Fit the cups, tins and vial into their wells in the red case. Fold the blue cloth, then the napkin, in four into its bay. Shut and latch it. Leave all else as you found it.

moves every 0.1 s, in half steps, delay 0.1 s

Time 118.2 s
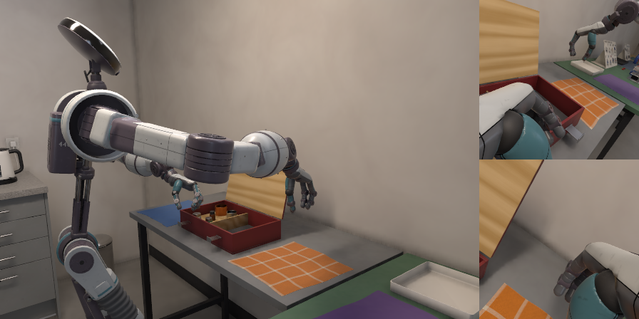C510 R547608610500600500576500565046t521525653i530590655m506591654e471541490 L435620656505568427400500494038t522471653i530413655m505413654e319576770

B447480499
B454483499
B463487499
B474490500
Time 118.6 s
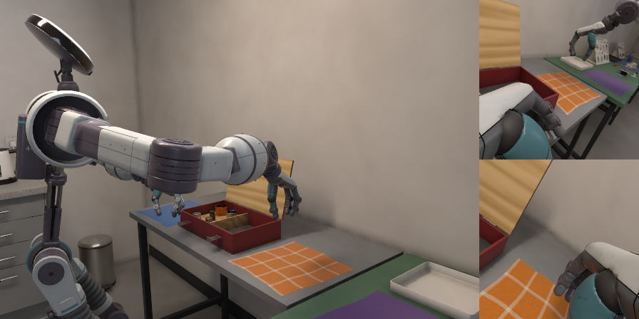C510 R532608593500600500577500564046t521525653i530590655m506591654e459541476 L421620639505568427400500494038t522471653i530413655m505413654e307576757

B486495500
hold
hold
hold
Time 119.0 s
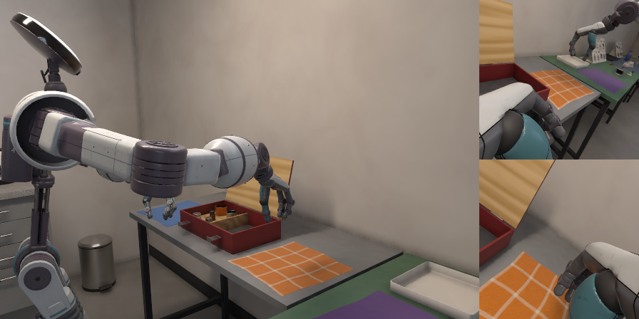C510 R527608588500600500577500564046t521525653i530590655m506591654e453541470 L415620634505568427400500494038t522471653i530413655m505413654e302576751

hold
hold
hold
hold
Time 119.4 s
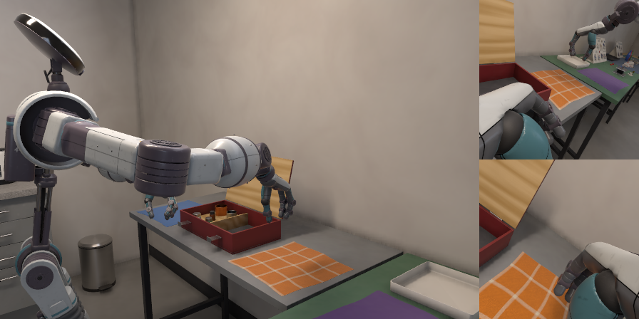C510 R528608588500600500577500564046t521525653i530590655m506591654e454541471 L416620635504568427400500494038t522471653i530413655m505413654e302576751

hold
hold
hold
Le497506497
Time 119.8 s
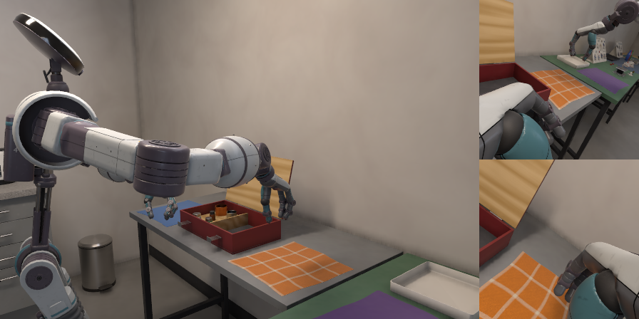C510 R528608588500600500577500564046t521525653i530590655m506591654e453541470 L416620635504568427400500494038t522471653i530413655m505413654e302576751

Le488520490
Le482534481
Le479538478
Le480540476
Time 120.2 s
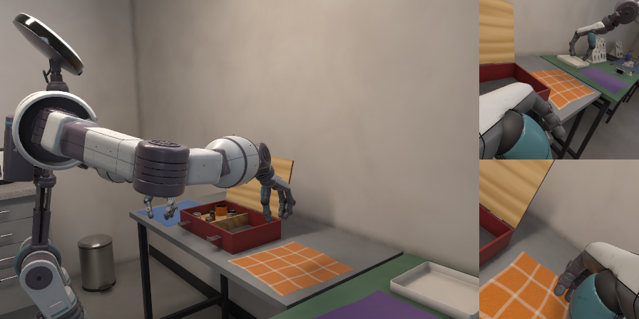C510 R528608588500600500577500564046t521525653i530590655m506591654e453541470 L416620634504568427400500494038t522471653i530413655m505413654e300579749

Le479540474
Le479542472
Le480542469
Le479544467
